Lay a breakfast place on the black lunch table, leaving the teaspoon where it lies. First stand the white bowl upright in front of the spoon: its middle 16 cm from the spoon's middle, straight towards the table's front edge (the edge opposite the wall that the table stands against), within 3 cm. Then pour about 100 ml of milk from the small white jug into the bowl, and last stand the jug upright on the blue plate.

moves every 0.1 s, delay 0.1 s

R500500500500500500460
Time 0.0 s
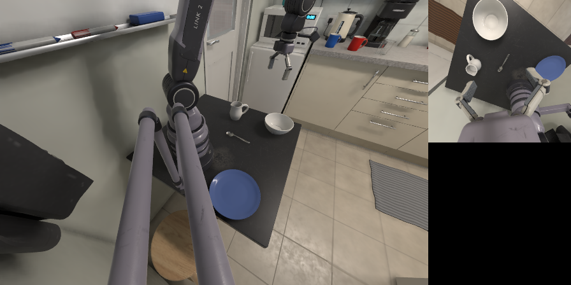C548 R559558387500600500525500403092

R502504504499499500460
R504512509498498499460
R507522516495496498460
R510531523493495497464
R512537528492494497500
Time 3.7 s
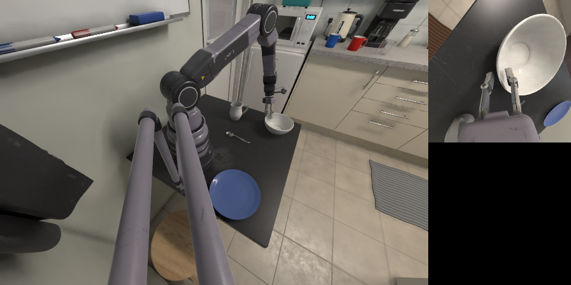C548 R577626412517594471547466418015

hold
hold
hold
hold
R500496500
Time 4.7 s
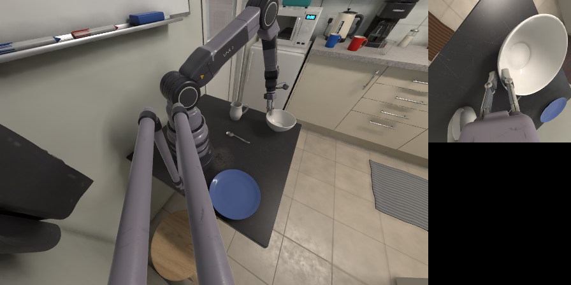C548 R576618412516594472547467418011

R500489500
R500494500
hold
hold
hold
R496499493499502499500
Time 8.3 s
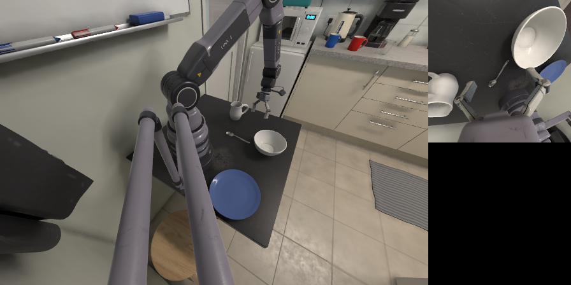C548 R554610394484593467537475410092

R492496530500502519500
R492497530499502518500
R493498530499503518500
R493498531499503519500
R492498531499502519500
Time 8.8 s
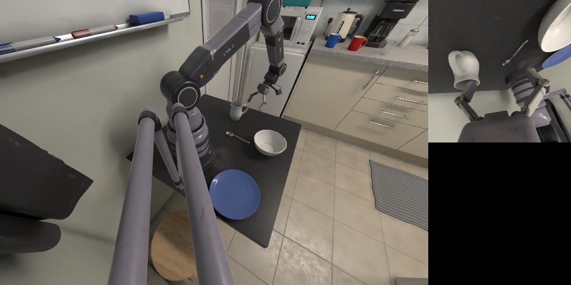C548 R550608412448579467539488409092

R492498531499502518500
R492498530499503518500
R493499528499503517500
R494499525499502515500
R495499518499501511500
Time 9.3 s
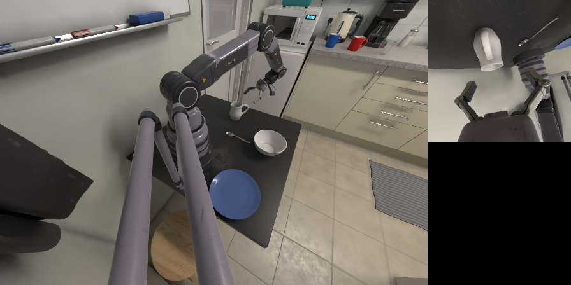C548 R546607427426560468538497408092

R497499511500501507500
R498499506
R499500502500500501500
R500500500
hold
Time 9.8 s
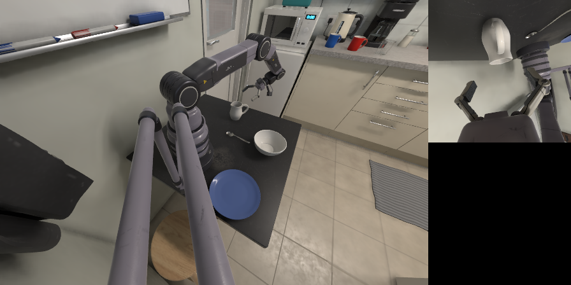C548 R544607431421552468537500407092

R500501500
R498506499501500497500
R495512498502500493500
R492518496504500489500
R490524494505500486500
R488529492506500485500
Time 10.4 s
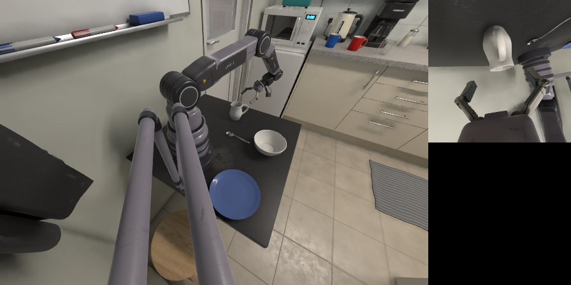C548 R542612430426561470537500407092

R486531492506499486500
R485527493504499490500
R485522494
R488516495
R492511497500500499500
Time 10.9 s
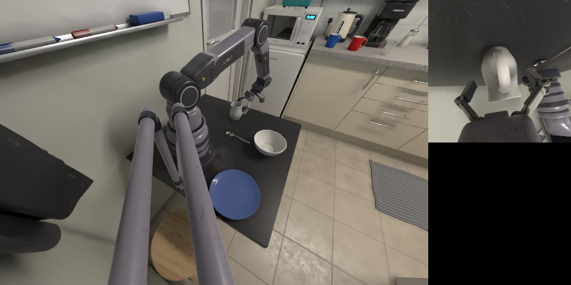C548 R534627426440576475538500408092

hold
R499501500
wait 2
R500500500500500500460
R500500500500500500460
R500500500500500500460
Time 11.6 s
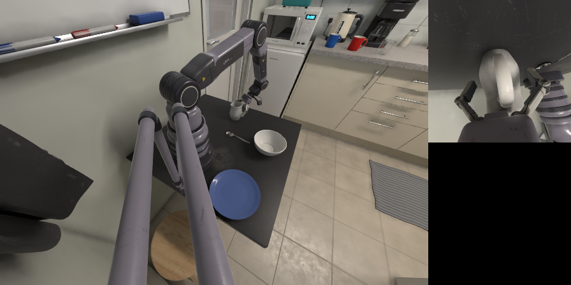C548 R533629426441577475538500408092

R500500500500500500460
R500500500500500500460
R500500500500500500460
R500500500500500500490
R500500500500500500490
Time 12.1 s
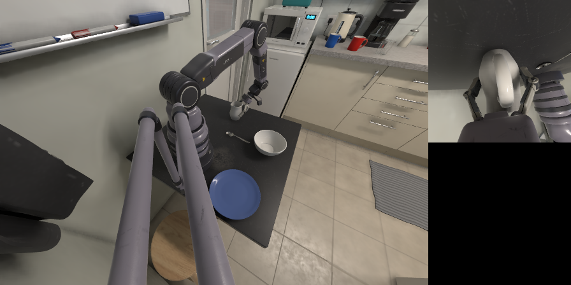C548 R533629426441577475538500408073

R501497499500500500490
R502491499
R503483498
R504477497
R505476498
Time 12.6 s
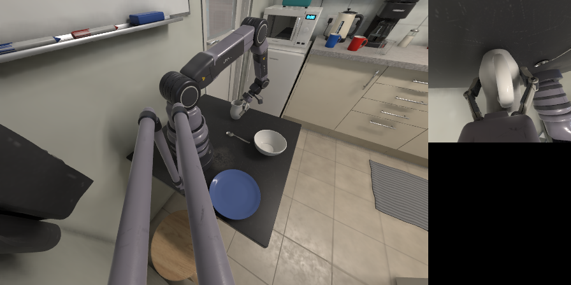C548 R533626425441577475538500408073

R504482499
R502489499
hold
hold
hold
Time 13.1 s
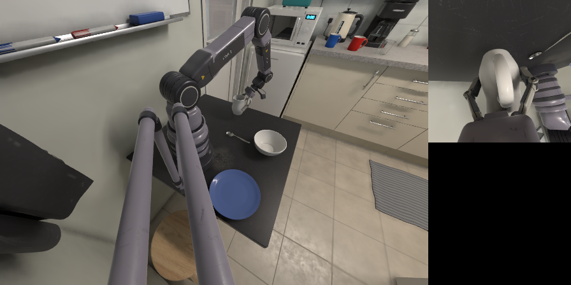C548 R535618424441577475538500408073

R505495496500503500500
R511491491500506499500
R517486485501509497500
R522483480500511496500
R526481474500514495500
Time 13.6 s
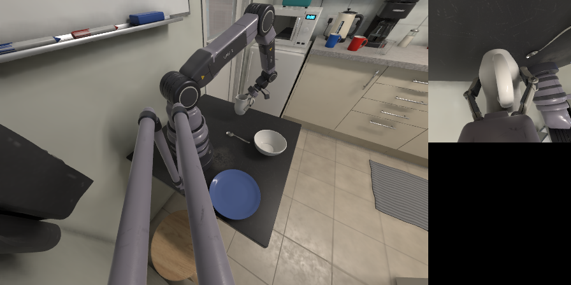C548 R539615420441578481530500405073

R528482469500516494500
R529484467499517492500
R529487465498516492500
R528491464498516492500
R527494463498515491500
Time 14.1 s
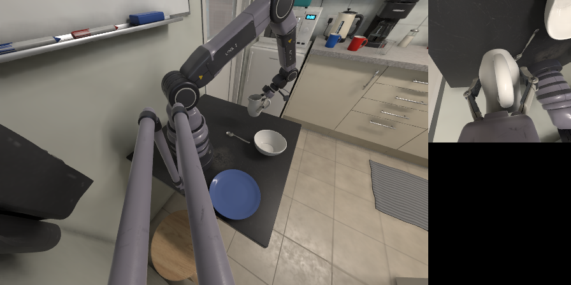C548 R556606402449586498498497400073

R526496460497515490500
R524497459496515491500
R522499458495515491500
R521500456494515491500
R518501455494514491500
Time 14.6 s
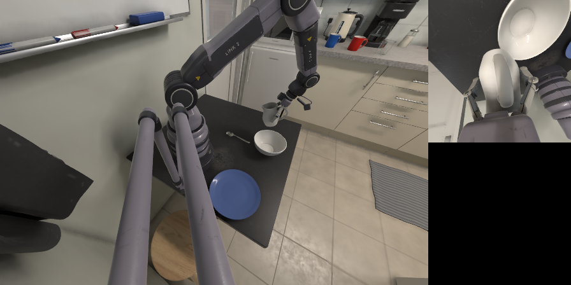C548 R569605382464593505471494405073

R516501455494513491500
R513501456493513491500
R511501457493512492500
R509501460494511493500
R507501466494509494500
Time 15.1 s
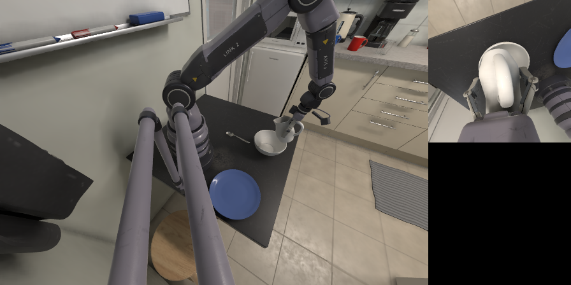C548 R578606355482598500444490417073

R504501475495507496500
R502500484497504498500
R501500492498502499500
hold
hold
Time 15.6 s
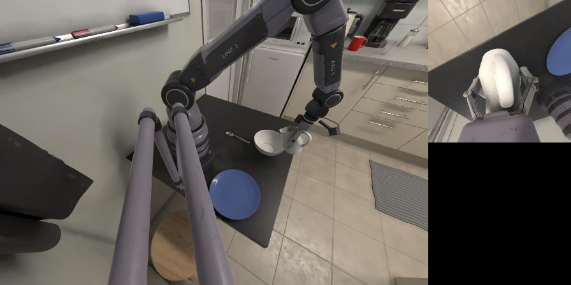C548 R579607345487599496436488424073

hold
hold
hold
hold
hold
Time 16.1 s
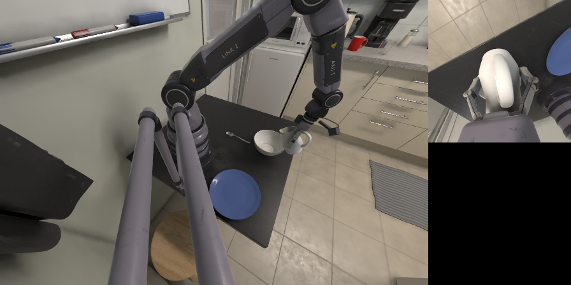C548 R579607345487599495436488424073

hold
hold
R500500500497500497500
R501501499494500494500
R501502499493500493500
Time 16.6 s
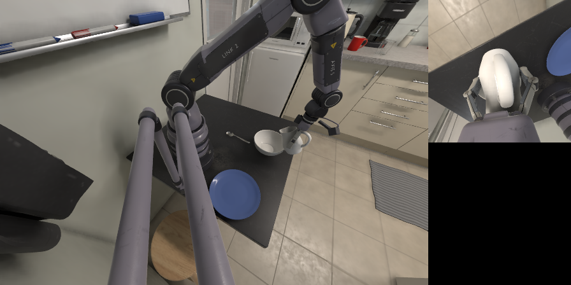C548 R579607345489599494436488424073

R500502500492500494500
R500501500492500494500
R501501500493500494500
R500500500493500494500
R500500500493500494500
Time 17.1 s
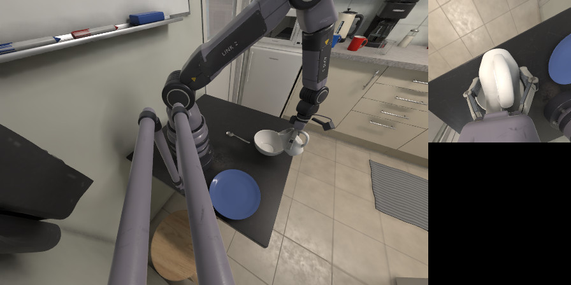C548 R580609345502598479434485426073

R500499500493500495500
R500499501494500495500
R499500501494500495500
R499500501494500495500
R499499500494500495500
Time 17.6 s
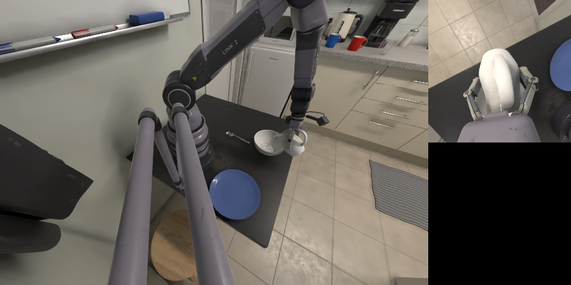C548 R580609345512594467433483428073

R499499501494500495500
R499499501494500495500
R499500501495500495500
R500499501495500495500
R499499501495500496500
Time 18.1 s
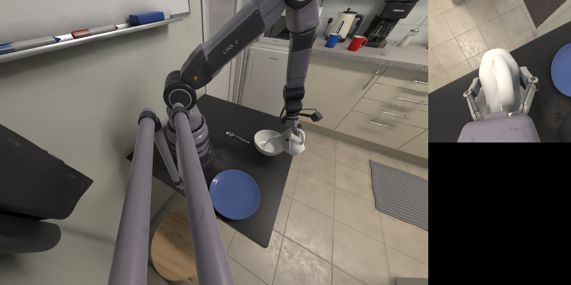C548 R579609345520589459431482429073

R499499501495500496500
R499499502495500496500
R499499501495500496500
R499500501496500496500
hold
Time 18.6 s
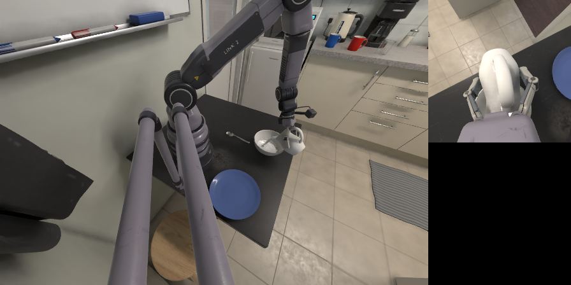C548 R579609346527583450430481431073

hold
R500499500499500500500
hold
hold
R500499500501500500500
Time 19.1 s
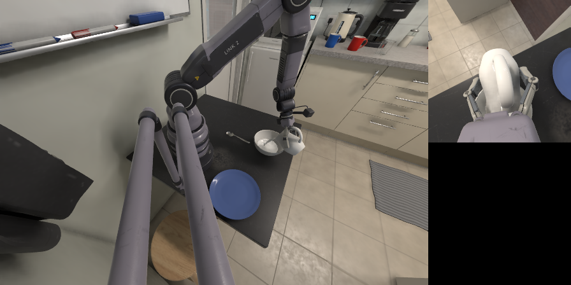C548 R579609346528581448430481432073

R500499500503500502500
R501498499506500505500
R501498498509500508500
R501497497511500510500
R502494498511500510500
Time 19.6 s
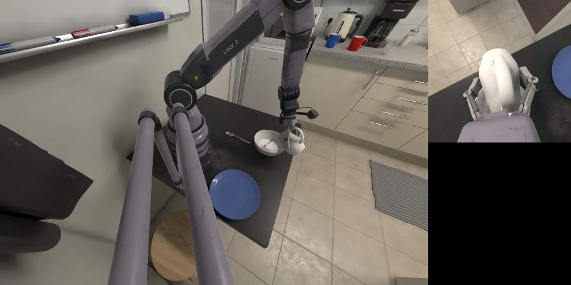C548 R579609345522587456431482430073

R502492499511500510500
R501490499511500510500
R501489500511500509500
R500490500509500507500
R500492500506500505500
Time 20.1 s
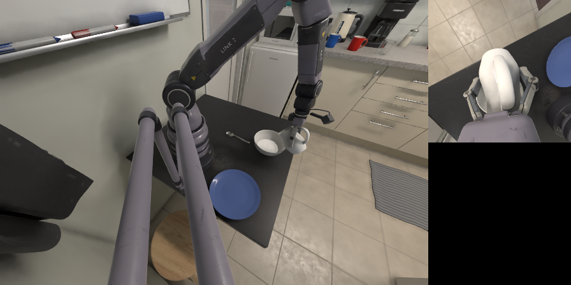C548 R580604345504597476434485427073

R500496501503500503500
hold
R499499500
hold
hold
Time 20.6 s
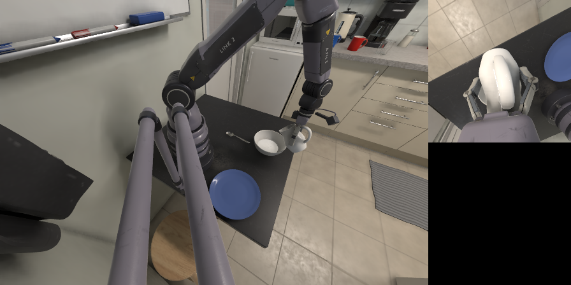C548 R580603345500598480434485426073

hold
hold
hold
hold
hold
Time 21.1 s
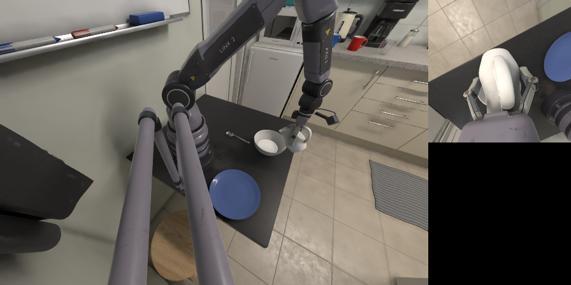C548 R579603345500598480434485426073

hold
hold
hold
hold
hold
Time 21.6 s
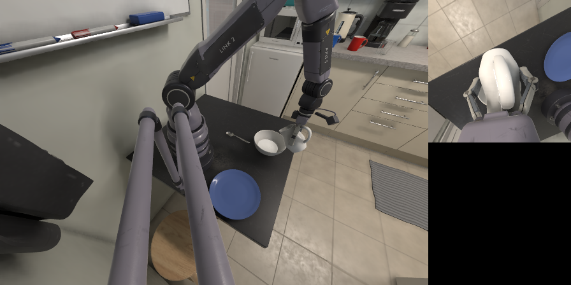C548 R579603345500598480434485426073

R496499493505499505500
R491499486509499509500
R483499479512498510500
R474501473512497511500
R466502469513497512500
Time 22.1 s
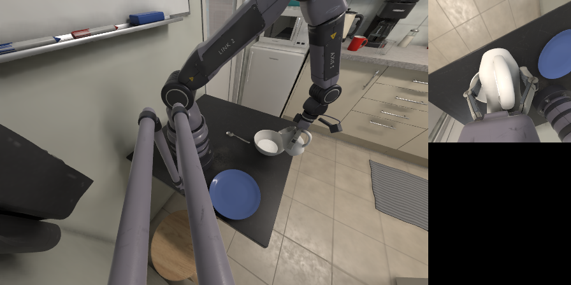C548 R574603337488599494438488423073

R461503468513496513500
R458504469513496513500
R455505470513496513500
R453506471512496513500
R452507473511496513500
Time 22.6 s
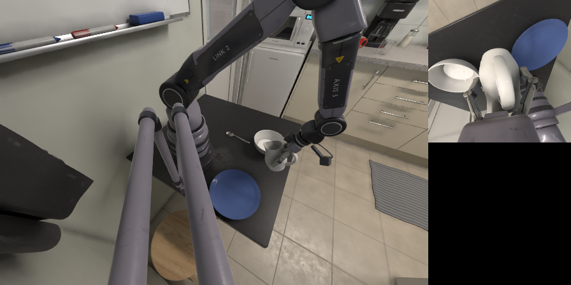C548 R554605322466593514445493417073

R452508474511496512500
R452510475511497512500
R454514478509497512500
R459520481508497511500
R473528487505497507500
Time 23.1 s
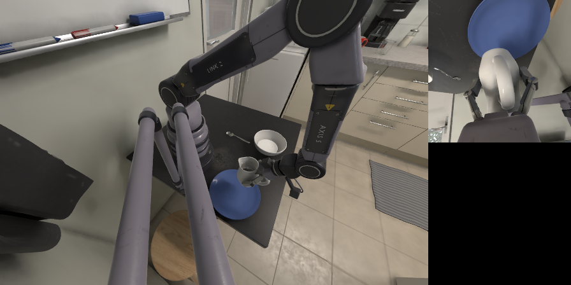C548 R526612307443577530452499412073

R487533494502498503500
R495529498
R499520499
R501513499500500500500
R500508500
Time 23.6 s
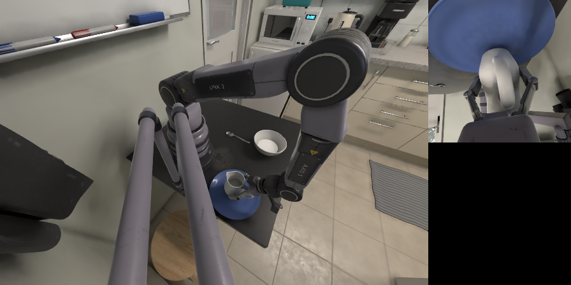C548 R520626304439573532454500411073

R500504500
hold
hold
hold
hold
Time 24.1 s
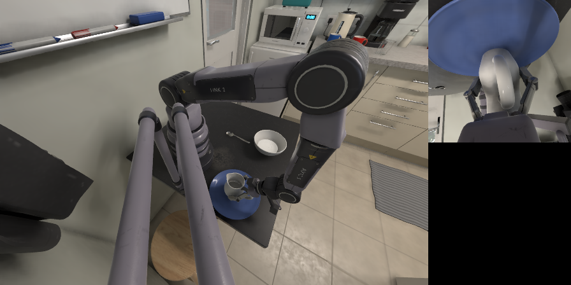C548 R520628304439573532454500411073

hold
hold
hold
hold
hold
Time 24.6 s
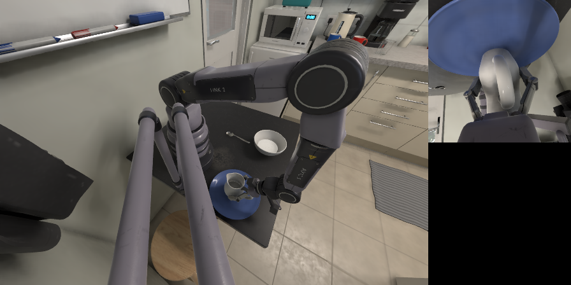C548 R520628304439573532453500411073

R501500500500500500519
R501501500
R501500499
R502498499
R505494497
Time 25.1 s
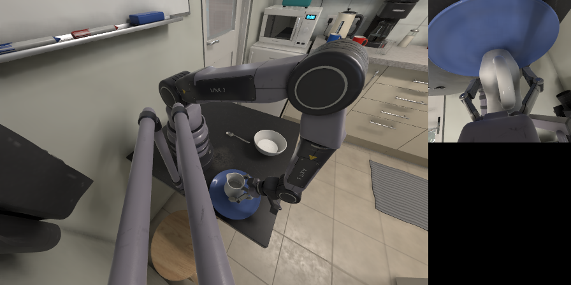C548 R521628304439573532453500411090

R509489495
R514482493
R518476491
R517469491
R514464492
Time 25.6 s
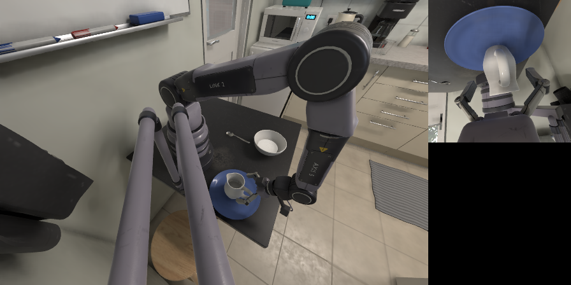C548 R528618300439573532453500412092

R510465495
R506468497
R503476498
R501485499
R501493500
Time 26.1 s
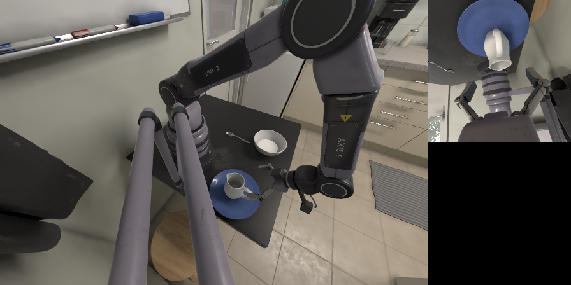C548 R532603298439573532454500411092

hold
R500500500
hold
hold
hold
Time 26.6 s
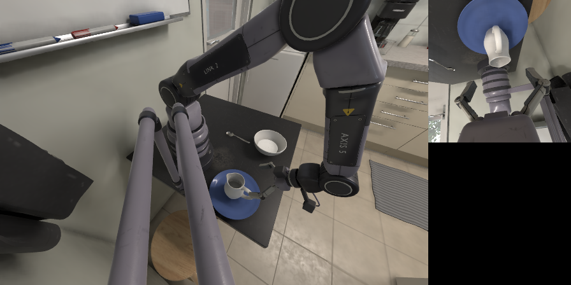C548 R532601298439573532454500411092

hold
hold
hold
hold
hold
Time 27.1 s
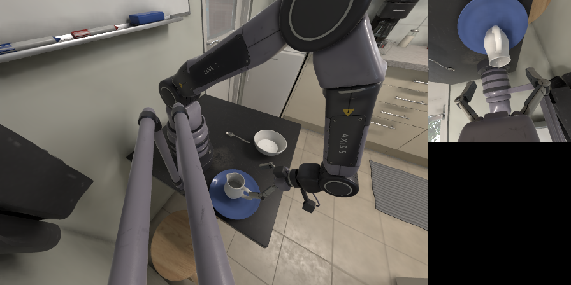C548 R532601298439573532454500411092

hold
hold
hold
hold
hold
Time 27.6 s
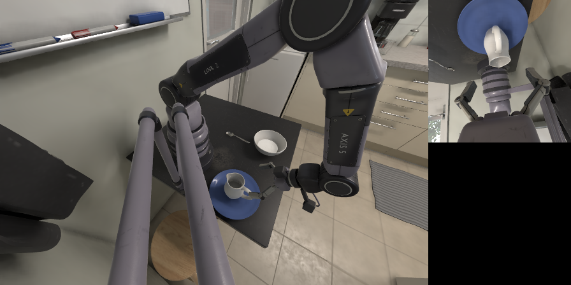C548 R532601298439573532454500411092

hold
hold
hold
hold
hold
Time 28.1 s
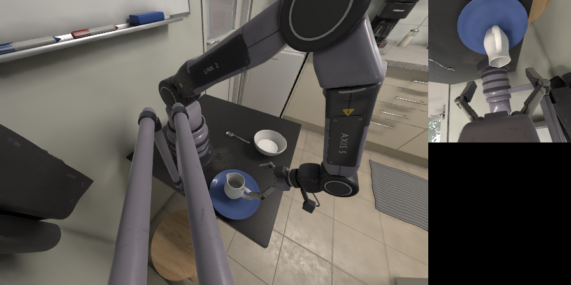C548 R532601298439573532454500411092

done
